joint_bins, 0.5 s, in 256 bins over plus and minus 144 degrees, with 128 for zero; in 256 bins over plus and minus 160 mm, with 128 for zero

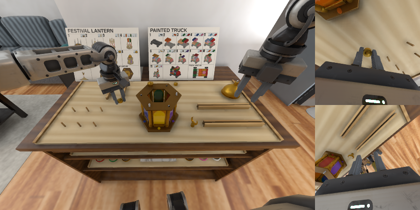R joints 122 78 -105 121 -76 100 -98, 343 -327 194, 1 0 -100, -62 -78 -1, 36. L joints 92 21 -99 75 -86 82 75, 524 97 68, 0 -1 -100, -37 93 -1, 24. Torso joints 353. Base. Head -9 46. Camera 120 -13 428, 69 -11 -72, -16 -99 0

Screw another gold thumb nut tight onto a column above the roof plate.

128 128 128 128 128 128 128 83 136 127 132 133 133 136 145 46 128 128 128 128 128 128
